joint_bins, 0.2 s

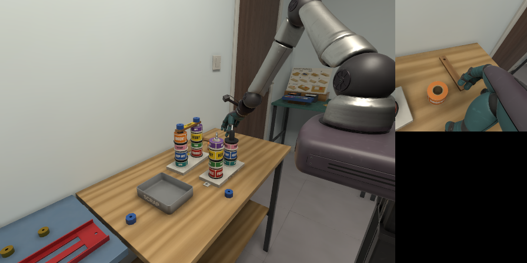R joints 46 56 18 104 10 -20 4, 557 -241 921, 26 24 -94, 66 -75 0, 68, tips 15 5 124, 24 88 125, 6 88 125, -10 40 66, -21 39 60. Torso joints 815. Base. Camera 61 599 1283, 59 -73 -35, -78 -63 0

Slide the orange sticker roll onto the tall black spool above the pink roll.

138 153 142 106 113 128 133 179 128 128 128 128 128 128 128 128 128 128 128 128 128 128 128 128 128 128 128
